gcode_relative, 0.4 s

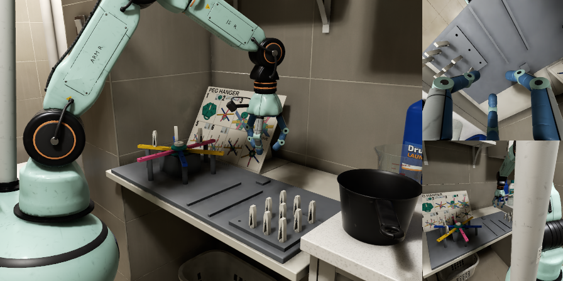R 450 -184 185, 0 2 -100, 92 39 0, 52, tips 0 -34 146, 29 17 146, -29 17 146. Base. Camera -288 -783 479, 65 71 -28, 73 -68 -2

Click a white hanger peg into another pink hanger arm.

G91 G1 X-17.3 Y-72.2 Z-56.5 A-0.2 B-0.2 C4.8 S52.3
